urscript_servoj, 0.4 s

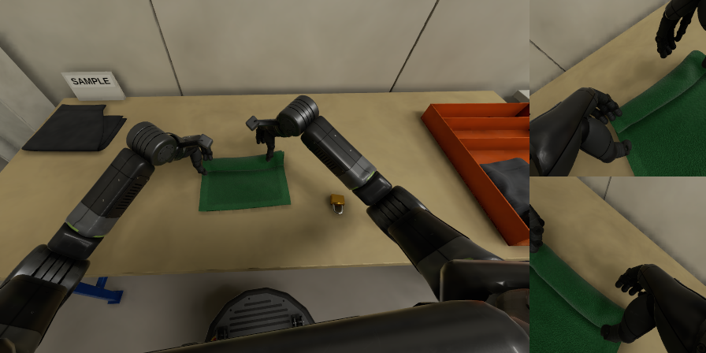R joints 45 20 -40 92 32 -78 34, 556 -78 78, -5 17 -98, 98 18 -3, 67, tips 15 6 124, 21 88 125, 4 87 125, -12 88 122, -27 87 110. L joints 40 28 -40 103 34 -78 38, 518 105 77, -4 -17 -98, -99 17 1, 42, tips 15 -18 124, 21 -75 125, 4 -76 125, -13 -76 122, -28 -78 109. Torso joints 304. Base. Head -8 52. Camera 82 -10 585, 58 -9 -81, -14 -99 1
servoj([0.7877, 0.3503, -0.6996, 1.6082, 0.5607, -1.3571, 0.5959]) # right
rq_move(78) # right
set_thumb([0.015, 0.006, 0.124]) # right
set_index([0.021, 0.088, 0.125]) # right
set_middle([0.004, 0.087, 0.125]) # right
set_ring([-0.012, 0.088, 0.122]) # right
set_little([-0.027, 0.087, 0.110]) # right
servoj([0.7028, 0.4865, -0.7001, 1.8023, 0.5853, -1.3561, 0.6654]) # left
rq_move(143) # left
set_thumb([0.015, -0.018, 0.124]) # left
set_index([0.021, -0.075, 0.125]) # left
set_middle([0.004, -0.076, 0.125]) # left
set_ring([-0.013, -0.076, 0.122]) # left
set_little([-0.028, -0.078, 0.109]) # left
set_torso([0.304])
set_base([0.000, 0.000, 0.0000])
set_head([-0.1400, 0.9089])

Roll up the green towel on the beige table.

servoj([0.8000, 0.2986, -0.7242, 1.5880, 0.5231, -1.3654, 0.6246]) # right
rq_move(79) # right
set_little([-0.028, 0.089, 0.109]) # right
servoj([0.6316, 0.5358, -0.6930, 1.9369, 0.5498, -1.3750, 0.7157]) # left
set_index([0.021, -0.076, 0.125]) # left
set_ring([-0.013, -0.076, 0.121]) # left
set_little([-0.027, -0.078, 0.110]) # left
set_base([0.000, 0.000, -0.0002])
